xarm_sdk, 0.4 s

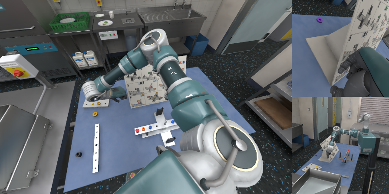R 504 -116 125, 0 -6 -100, 20 -98 6, 17, tips 15 25 124, 15 70 125, 7 44 74, -10 40 66, -21 39 60. Base. Head -35 54. Camera 114 -44 651, 48 -33 -81, -57 -82 0
arm.set_servo_cartesian([504.1, -115.9, 124.8, 176.8, 0.6, 11.5])
arm.set_gripper_position(149)
arm.move_thumb(15.1, 24.8, 123.9)
arm.move_index(15.1, 69.6, 125.3)
arm.move_middle(6.7, 43.7, 74.0)
arm.move_ring(-9.7, 40.0, 66.0)
arm.move_little(-21.3, 38.9, 59.6)
base.move(0.0, 0.0, 0.0)
head.move(-34.8, 54.4)

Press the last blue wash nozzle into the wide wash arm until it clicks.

arm.set_servo_cartesian([573.3, -70.6, 114.4, 176.7, 0.2, 29.3])
arm.set_gripper_position(148)
arm.move_thumb(15.2, 24.5, 123.9)
arm.move_index(15.0, 69.4, 125.2)
arm.move_middle(6.6, 43.8, 74.2)
arm.move_ring(-9.8, 39.9, 66.1)
arm.move_little(-20.7, 39.4, 59.7)
base.move(0.0, 0.2, 0.0)
